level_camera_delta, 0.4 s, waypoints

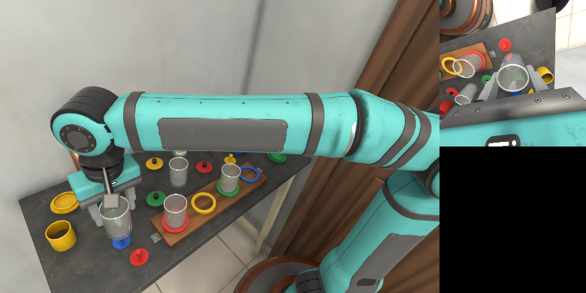R -167 448 303, -1 100 0, -76 -1 -65, 57. Camera 613, 7 63 77, 99 -12 0

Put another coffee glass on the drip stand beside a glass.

R639463609500500500490
